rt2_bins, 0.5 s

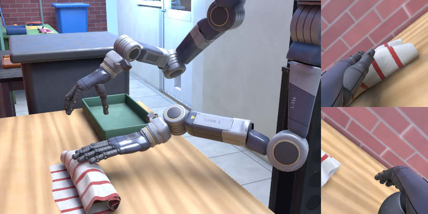R 564 -219 918, 14 0 -99, 99 0 14, 96, tips 15 -12 123, 21 106 124, 4 106 125, -13 107 122, -28 103 103. L 552 -4 809, 47 0 -88, -88 0 -47, 30, tips 55 -104 75, 27 -143 97, 4 -153 102, -18 -145 98, -40 -123 85. Base. Camera 724 870 1287, -33 -89 -31, -94 35 0

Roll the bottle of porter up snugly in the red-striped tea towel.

0 128 128 128 128 128 128 0 128 128 128 128 128 128 128 128 128 128 128 128 128 128 128 177 128 123 128 128 128 176 128 128 128 128 128 128 128 128 128 128 128 128 128 128 128 128 128 128
